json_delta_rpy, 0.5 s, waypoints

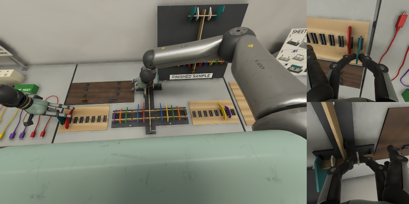R 555 33 45, 34 14 -93, -4 99 13, 2, tips 0 -10 145, 23 78 145, 0 10 147, -23 78 145. L 376 525 68, 0 -15 -99, 1 99 -15, 2, tips 0 10 145, 23 -103 129, 0 -10 147, -23 -102 129. Base. Camera 117 -1 683, 45 -3 -89, -6 -100 0

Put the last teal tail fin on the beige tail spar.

{"right": {"position": {"x": -0.3, "y": -0.8, "z": 13.4}, "grip": 0.09, "thumb": {"thumb_x": 0.0, "thumb_y": -6.4, "thumb_z": -0.7}, "index": {"index_x": 0.0, "index_y": -0.1, "index_z": 0.1}, "middle": {"middle_x": 0.0, "middle_y": 4.1, "middle_z": -1.1}, "ring": {"ring_x": 0.0, "ring_y": -0.3, "ring_z": 0.2}}, "left": {"position": {"x": 0.3, "y": -1.0, "z": 14.7}, "grip": 0.00, "thumb": {"thumb_x": 0.0, "thumb_y": -20.9, "thumb_z": -11.3}, "index": {"index_x": 0.0, "index_y": 7.4, "index_z": 6.3}, "middle": {"middle_x": 0.0, "middle_y": 31.0, "middle_z": -19.3}, "ring": {"ring_x": 0.0, "ring_y": 7.9, "ring_z": 6.6}}}
